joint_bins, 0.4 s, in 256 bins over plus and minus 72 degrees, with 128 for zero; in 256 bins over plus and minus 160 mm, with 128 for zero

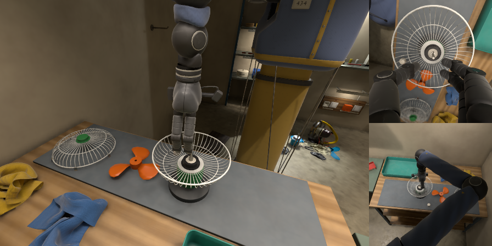R joints 95 44 -109 99 -74 1 130, 773 -292 193, 0 1 -100, 97 26 0, 49, tips 0 -37 177, 15 35 178, -15 35 178. Torso joints 863. Base. Camera 1147 -138 490, -79 -34 -51, -41 91 4

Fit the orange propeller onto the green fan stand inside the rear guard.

137 136 116 125 134 133 66 75 128 128 129 128 128 128 128 129 129 125 128 128 128
